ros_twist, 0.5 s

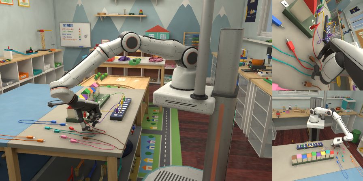R 448 380 784, -42 -1 -91, 5 -100 -1, 13, tips 24 42 155, 25 91 157, 9 62 105, -14 57 94, -31 56 81. Base. Camera -274 1303 1338, 43 -86 -28, -89 -45 2

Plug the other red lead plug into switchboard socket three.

twist: {linear: {x: -0.005, y: 0.012, z: 0.008}, angular: {x: 0.00, y: 0.00, z: 0.00}}
gripper: {position: 0.013}
thumb: {thumb_x: 0.000, thumb_y: 0.000, thumb_z: 0.000}
index: {index_x: 0.000, index_y: 0.000, index_z: 0.000}
middle: {middle_x: 0.000, middle_y: 0.000, middle_z: 0.000}
ring: {ring_x: 0.000, ring_y: 0.000, ring_z: 0.000}
little: {little_x: 0.001, little_y: -0.001, little_z: 0.006}
cmd_vel: {linear: {x: 0.000, y: 0.000}, angular: {z: 0.000}}
